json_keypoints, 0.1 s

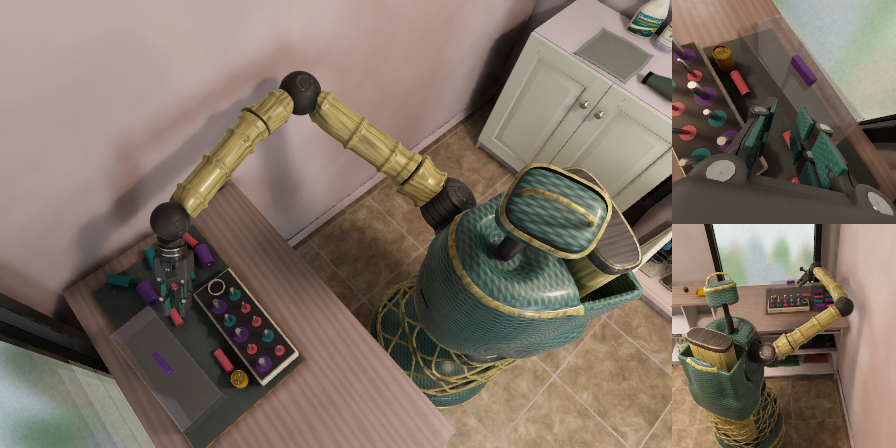R 844 -109 161, 21 58 -79, 95 -32 2, 28. Base. Camera 571 294 1212, -14 -45 -88, -97 25 3
{"arm": {"points": [818.6, -178.7, 256.1, 821.3, -101.7, 160.9, 866.9, -117.3, 161.8]}, "base": [0.0, 0.0, 0.000]}

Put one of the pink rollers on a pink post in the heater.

{"arm": {"points": [838.2, -183.6, 249.3, 831.8, -112.6, 149.8, 879.1, -121.1, 152.3]}, "base": [0.1, 0.0, 0.000]}
